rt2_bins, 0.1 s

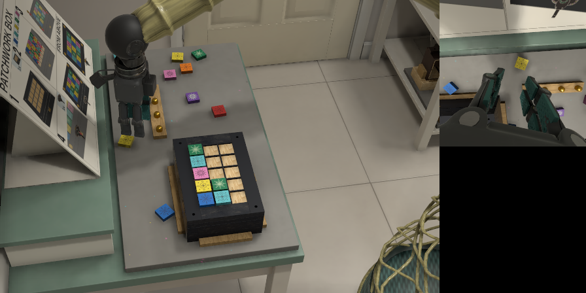R 913 53 914, -1 1 -100, -2 -100 -1, 44. Camera 612 1012 1916, 8 -67 -74, -99 -15 3

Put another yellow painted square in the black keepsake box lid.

0 132 125 121 127 128 126 155
